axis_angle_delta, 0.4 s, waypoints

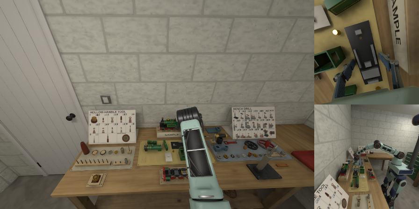R 645 -126 21, 0 -1 -100, 100 0 0, 88. Base. Camera 11 132 759, 88 -3 -48, -3 -100 0

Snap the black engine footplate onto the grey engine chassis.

position: 0.0 0.0 -0.1; rotation: 0.81 0.25 0.54 0.4; gripper: 6.4
base: 0.0 -0.1 0.0
